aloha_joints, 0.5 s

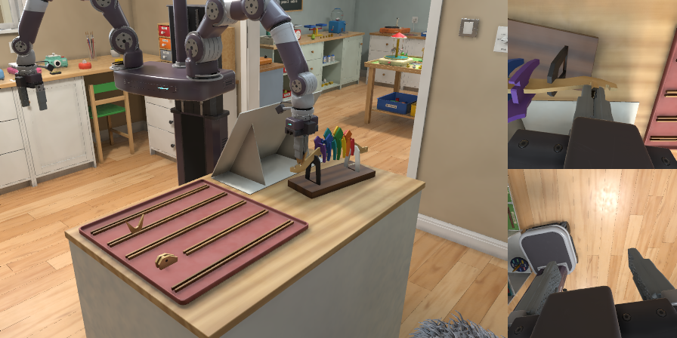R joints 43 21 32 100 0 27 -43, 322 -432 198, 0 0 -100, 0 -100 0, 94. L joints 79 39 31 80 0 30 -13, 143 608 134, 0 0 -100, 91 -41 0, 5. Torso joints 786. Base. Camera 1382 1152 650, -80 -46 -39, -50 87 0
[1.376, 0.682, 0.540, 1.394, -0.006, 0.528, -0.223, 0.06, 0.750, 0.366, 0.551, 1.753, 0.000, 0.473, -0.750, 1.00, 0.786, 0.000, 0.000, 0.000]

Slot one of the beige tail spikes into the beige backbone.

[1.374, 0.710, 0.542, 1.377, -0.017, 0.520, -0.218, 0.00, 0.750, 0.366, 0.551, 1.753, 0.000, 0.473, -0.750, 1.00, 0.786, 0.000, 0.000, 0.000]
